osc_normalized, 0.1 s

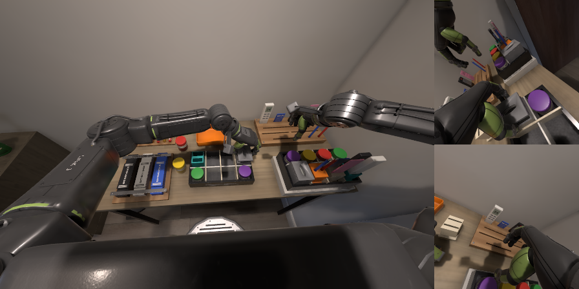R 427 -319 201, 0 0 -100, 97 -25 0, 57, tips 15 11 125, 24 83 126, 6 83 126, -10 40 66, -22 39 59. L 399 -138 104, 1 0 -100, 0 100 0, 54, tips 15 -12 125, 23 -81 125, 7 -81 125, -10 -43 56, -22 -42 51. Base. Head -3 56. Camera 94 -7 621, 56 -3 -83, -6 -100 0

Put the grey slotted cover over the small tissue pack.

[0.000, 0.000, 0.000, 0.000, 0.000, 0.000, -0.19, 0.000, 0.000, 0.000, 0.000, 0.000, 0.000, 0.000, 0.000, 0.000, 0.000, 0.000, 0.000, 0.000, 0.000, 0.000, 0.004, 0.010, -0.010, 0.007, 0.000, 0.000, 0.20, 0.000, 0.000, 0.000, 0.000, 0.000, 0.000, 0.000, 0.000, 0.000, 0.000, 0.000, 0.000, 0.000, 0.000, 0.000, 0.000, 0.000, 0.000, 0.000, 0.000]
